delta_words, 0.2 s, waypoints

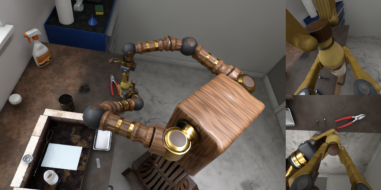R 27 876 738, 0 100 0, 29 -1 96, 29. L 26 963 742, -32 43 84, 94 0 35, 51. Camera 1992, 11 81 58, 99 -14 0

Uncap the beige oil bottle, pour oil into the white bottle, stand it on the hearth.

R right 1 up 17 away 1 tipaway 0 close 10 L up 1 tipaway 0 close 9
